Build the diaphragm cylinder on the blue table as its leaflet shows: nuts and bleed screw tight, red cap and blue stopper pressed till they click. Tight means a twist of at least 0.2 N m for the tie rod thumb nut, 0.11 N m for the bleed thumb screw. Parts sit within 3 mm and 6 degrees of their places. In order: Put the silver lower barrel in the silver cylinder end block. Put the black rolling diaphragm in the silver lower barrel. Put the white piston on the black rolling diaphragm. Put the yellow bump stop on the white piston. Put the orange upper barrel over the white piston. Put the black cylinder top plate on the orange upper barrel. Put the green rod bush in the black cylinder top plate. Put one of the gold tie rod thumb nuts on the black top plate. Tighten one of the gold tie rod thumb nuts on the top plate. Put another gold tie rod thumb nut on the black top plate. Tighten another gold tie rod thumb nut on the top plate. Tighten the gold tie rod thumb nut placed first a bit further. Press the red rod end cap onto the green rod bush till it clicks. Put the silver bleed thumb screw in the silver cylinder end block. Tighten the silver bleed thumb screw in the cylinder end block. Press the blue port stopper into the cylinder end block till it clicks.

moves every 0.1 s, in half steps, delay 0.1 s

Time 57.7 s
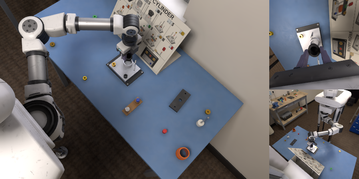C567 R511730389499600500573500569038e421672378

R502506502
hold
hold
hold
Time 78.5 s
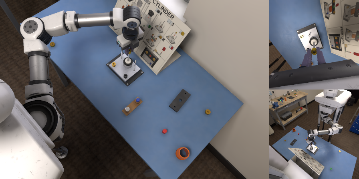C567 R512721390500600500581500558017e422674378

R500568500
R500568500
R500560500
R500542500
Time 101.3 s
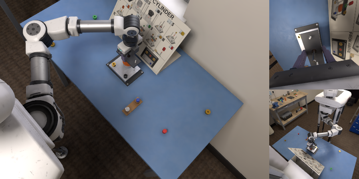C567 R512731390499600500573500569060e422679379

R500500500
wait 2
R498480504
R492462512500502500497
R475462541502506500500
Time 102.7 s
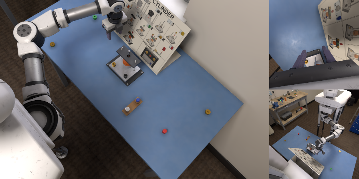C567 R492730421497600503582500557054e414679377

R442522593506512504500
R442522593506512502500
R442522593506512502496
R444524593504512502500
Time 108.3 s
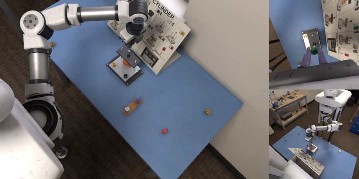C567 R512706390492599509573500569023e427662376

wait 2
R500520498
R500538498
R500544500
R502536500
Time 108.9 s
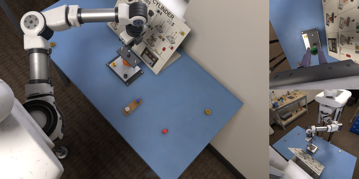C567 R511710390491599509573500568023e427664377

R500528500
R500528500
R500540500
R500552500
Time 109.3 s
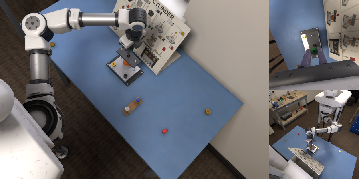C567 R512716390492599509573500569023e426667378

R500548500
R500536500
R500524500
R500520500
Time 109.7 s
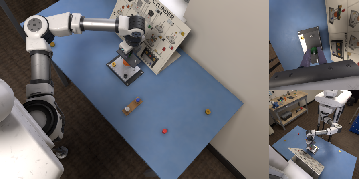C567 R512726390491599509573500568023e426671379

R500514500
hold
hold
R500502500500500500510
R500502500500500500509
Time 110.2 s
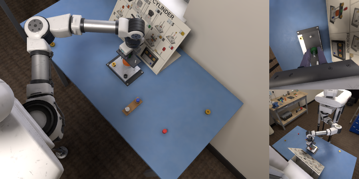C567 R512728390492599509573500568023e426673379

hold
hold
hold
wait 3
R500476500
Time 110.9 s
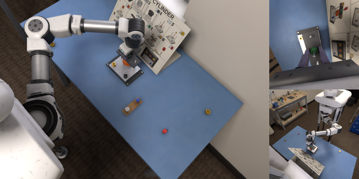C567 R511728390492599509573500568032e426673379

R498450500
R488424504
R470418509e478470489
R438450517498500500500
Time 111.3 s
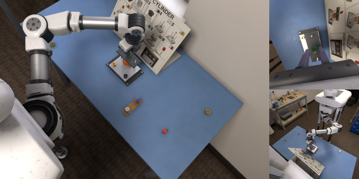C567 R511720390492599509573500568032e425668378

R411492526498500498503
R395522532496500498500
R393532533498500498504e399516468
R395536530498500498500e405512462
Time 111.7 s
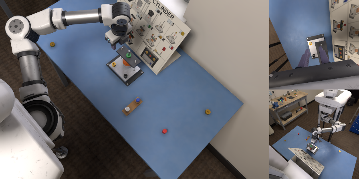C567 R495715395493599507573500568032e410669374

R395534528498500498500
R395534530496500498500
R395536530496498498503
R395536530
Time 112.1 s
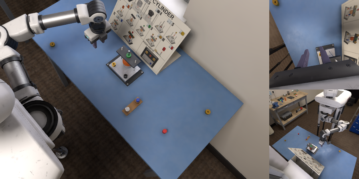C567 R473722401495600506573500568036e391673366

R395534530498500498500
R395534530
R395534530498500498500
R395534530498500498500
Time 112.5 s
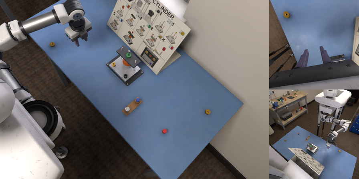C567 R451729407497600504573500569039e377679356

R395534532498500498504
R395534530496500498500
R397534530498500498505
R399538530498500498500
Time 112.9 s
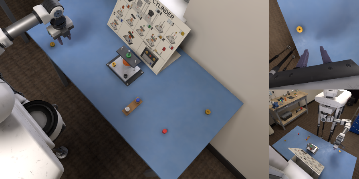C567 R429736413499600501573500568039e368684347

R409544526
R438544517
R472538509
R494526504
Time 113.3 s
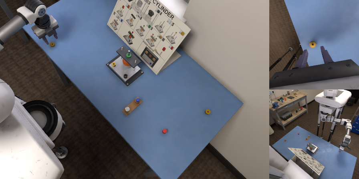C567 R411745418500600500573500568044e363689341

R498514502
R500506500
hold
hold
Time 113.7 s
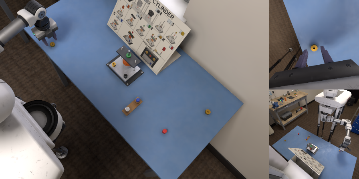C567 R410749419500600500573500568044e363691341

hold
hold
R502514500498500500495
R502528498
R502536498
